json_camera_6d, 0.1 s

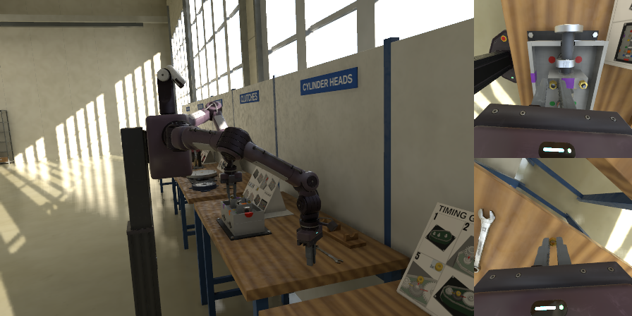R 261 363 1201, 7 99 13, -60 14 -79, 12. L -27 194 1758, 6 99 14, 98 -8 16, 20. Base. Camera 579, -6 -99 -13
{"right": {"position": [0.261, 0.363, 1.201], "rotation": [0.799, 0.025, -0.601, -0.597, 0.145, -0.789], "gripper": 0.012}, "left": {"position": [-0.027, 0.194, 1.758], "rotation": [-0.174, -0.132, 0.976, 0.983, -0.081, 0.164], "gripper": 0.020}, "base": [0.000, 0.000, 0.000]}

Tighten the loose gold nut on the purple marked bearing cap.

{"right": {"position": [0.261, 0.363, 1.201], "rotation": [0.799, 0.026, -0.601, -0.598, 0.145, -0.789], "gripper": 0.000}, "left": {"position": [-0.027, 0.194, 1.757], "rotation": [-0.587, -0.083, 0.805, 0.807, -0.126, 0.576], "gripper": 0.020}, "base": [0.000, 0.000, 0.000]}
